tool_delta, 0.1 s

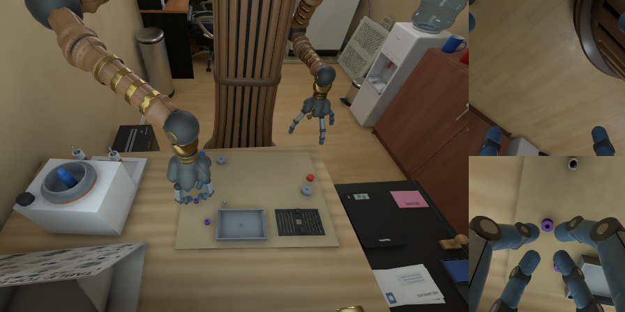R -110 634 380, 0 100 -1, 88 0 -48, 31, tips 0 -26 179, 26 0 179, 0 25 178, -26 0 179. L 422 740 841, 11 99 0, -97 10 -22, 195, tips 0 110 179, 110 0 179, 0 -110 179, -110 0 179. Base. Camera 1492, 3 76 65, 100 -4 0

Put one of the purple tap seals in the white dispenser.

R501500520500500500501t500500500i500500500m500500500r500500500 L500500500 B500500500
